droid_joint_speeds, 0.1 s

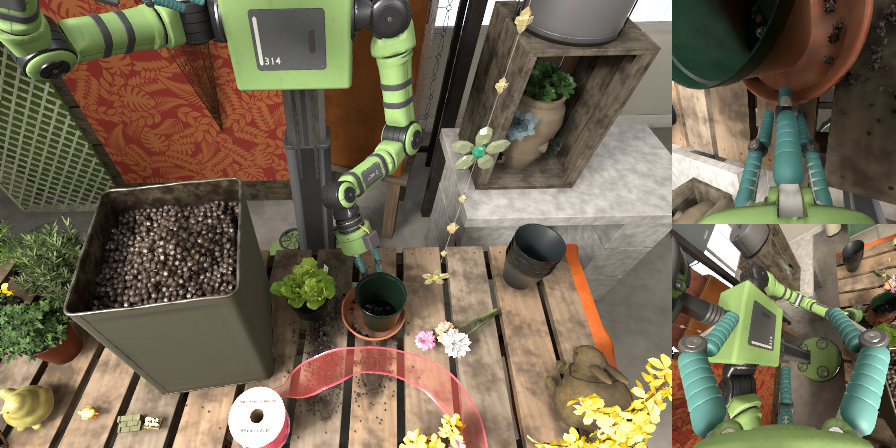R joints 97 46 -43 94 -30 94 -29, 329 -103 643, -35 80 -48, 93 37 -5, 102. L joints 8 14 -37 102 -17 -90 54, 463 179 29, 46 34 -82, 35 -92 -19, 30. Torso joints 891. Camera 970 96 867, -63 0 -78, 1 100 -2

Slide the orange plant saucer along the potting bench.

[0.00, -0.01, 0.00, -0.01, 0.00, 0.00, 0.00, 0.00, 0.07, 0.04, 0.08, -0.12, 0.09, 0.11, -0.05, 1.00, 0.000]
